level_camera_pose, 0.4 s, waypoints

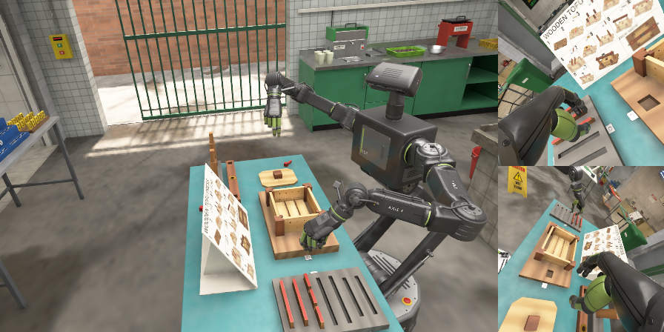R 90 596 1351, 0 100 0, -13 0 -99, 46, tips 15 16 124, 24 77 125, 6 77 125, -10 40 66, -21 39 59. L 167 759 797, -2 100 0, 99 2 11, 19, tips 15 -30 125, 24 -64 125, 7 -64 126, -10 -40 66, -21 -39 60. Base. Camera 903, -3 49 87, 100 6 0
R523649588500600500487500401046t500500500i500500500m500500500r500500500l500500500 L542690449498600500599502511019t500500500i500500500m500500500r500500500l500500500 B500500500

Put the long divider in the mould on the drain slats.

L537706421496600499599504512020l499500500
